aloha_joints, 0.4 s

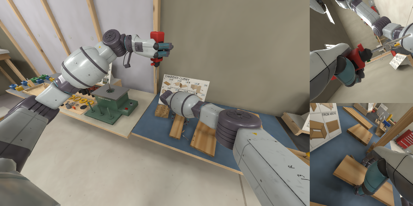R joints 99 -3 -100 49 -117 104 -36, 819 61 797, -1 1 -100, 2 -100 -1, 74, tips 21 11 153, 30 106 154, 6 106 154. L joints 80 58 -33 108 -37 49 46, 699 150 1350, 70 -71 -4, 70 70 -11, 0, tips 13 -55 141, 27 -38 131, 8 -43 97. Torso joints 472. Base. Head 22 38. Camera 202 32 1446, 73 29 -62, 37 -93 0
[1.400, 1.005, -0.585, 1.891, -0.640, 0.862, 0.809, 0.00, 0.013, -0.055, 0.141, 0.027, -0.038, 0.131, 0.008, -0.043, 0.097, 1.726, -0.060, -1.741, 0.851, -2.041, 1.808, -0.634, 0.62, 0.021, 0.011, 0.153, 0.030, 0.106, 0.154, 0.006, 0.106, 0.154, 0.472, 0.000, 0.000, 0.000, 0.378, 0.666]

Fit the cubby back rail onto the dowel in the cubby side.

[1.404, 1.005, -0.590, 1.889, -0.642, 0.865, 0.816, 0.00, 0.018, -0.076, 0.132, 0.027, -0.035, 0.128, 0.009, -0.039, 0.093, 1.746, -0.046, -1.730, 0.880, -2.027, 1.828, -0.633, 0.50, 0.022, 0.034, 0.151, 0.029, 0.087, 0.153, 0.006, 0.100, 0.154, 0.473, 0.000, 0.000, 0.000, 0.377, 0.666]
